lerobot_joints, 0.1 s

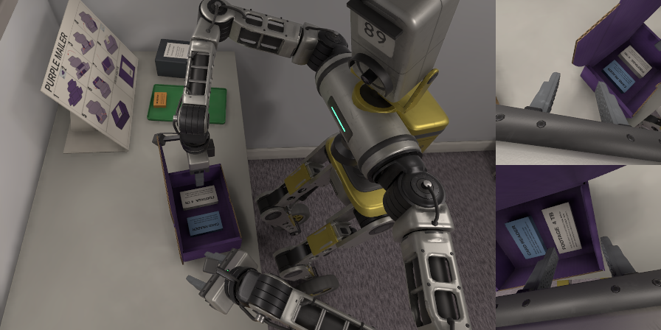R joints 101 25 -105 99 99 -78 74, 432 -66 108, 0 1 -100, -3 -100 -1, 63. L joints 88 74 -93 116 96 -40 -11, 475 206 153, 47 -56 -69, -77 -64 0, 52. Torso joints 366. Base. Camera 495 419 892, -21 -50 -84, -96 27 8
{"right_j1.pos": 101.4, "right_j2.pos": 24.8, "right_j3.pos": -104.9, "right_j4.pos": 98.8, "right_j5.pos": 98.7, "right_j6.pos": -78.2, "right_j7.pos": 73.7, "right_grip.pos": 57, "left_j1.pos": 88.4, "left_j2.pos": 73.6, "left_j3.pos": -92.9, "left_j4.pos": 116.2, "left_j5.pos": 95.9, "left_j6.pos": -40.3, "left_j7.pos": -11.4, "left_grip.pos": 47, "t1.pos": 366.5, "forward.pos": 0.0, "left.pos": 0.0, "turn_left.pos": 0.0}

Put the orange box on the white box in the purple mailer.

{"right_j1.pos": 102.3, "right_j2.pos": 34.2, "right_j3.pos": -106.3, "right_j4.pos": 103.9, "right_j5.pos": 97.8, "right_j6.pos": -78.6, "right_j7.pos": 70.4, "right_grip.pos": 57, "left_j1.pos": 88.4, "left_j2.pos": 73.6, "left_j3.pos": -92.9, "left_j4.pos": 116.2, "left_j5.pos": 95.7, "left_j6.pos": -40.2, "left_j7.pos": -11.3, "left_grip.pos": 47, "t1.pos": 367.0, "forward.pos": 0.0, "left.pos": 0.1, "turn_left.pos": 0.0}
